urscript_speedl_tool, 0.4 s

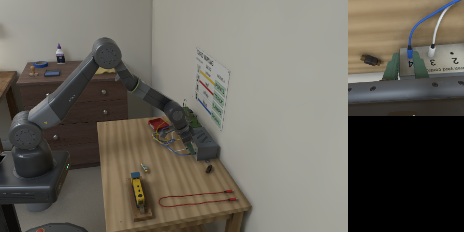R 113 757 1126, 39 92 10, -27 0 96, 24. Base. Camera 815, 2 46 89, 100 -4 0

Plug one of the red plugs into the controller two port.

speedl(in_tool([-0.044, -0.199, -0.038, 0.02, -0.03, 0.07]), a=5)
rq_move(198)
set_base([0.000, 0.000, 0.000])
